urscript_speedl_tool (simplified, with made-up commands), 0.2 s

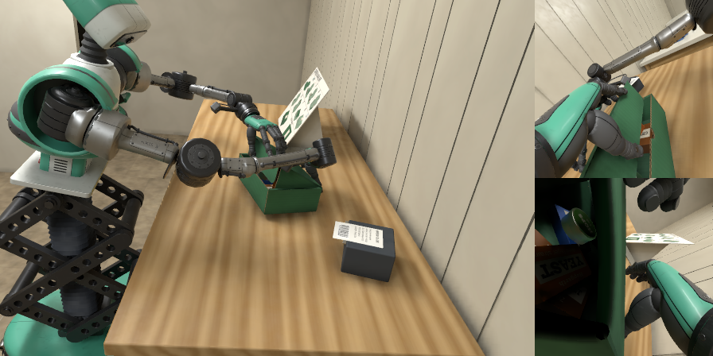R 184 531 1110, 24 90 36, -30 -29 91, 96, tips 7 -11 123, 22 106 124, 4 107 125, -12 107 122, -28 105 102. L 30 457 1067, 23 85 -47, -53 51 68, 95, tips 16 5 124, 32 -105 124, 4 -105 125, -13 -104 122, -28 -102 104. Base. Camera 589, 4 44 90, 100 -9 0

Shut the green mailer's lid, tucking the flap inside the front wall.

right: speedl(in_tool([0.000, 0.000, 0.000, 0.00, 0.00, 0.00]), a=5)
right: rq_move(0)
right: set_thumb([-0.006, 0.003, -0.004])
right: set_index([0.000, 0.000, 0.000])
right: set_middle([0.000, 0.000, 0.000])
right: set_ring([0.000, 0.000, 0.000])
right: set_little([0.000, 0.000, 0.000])
left: speedl(in_tool([0.037, -0.002, -0.015, 0.06, 0.17, 0.29]), a=5)
left: rq_move(42)
left: set_thumb([0.000, -0.005, 0.000])
left: set_index([0.002, 0.007, 0.001])
left: set_middle([0.000, 0.000, 0.000])
left: set_ring([0.000, 0.000, 0.000])
left: set_little([0.000, 0.000, 0.000])
set_base([0.000, 0.000, 0.00])
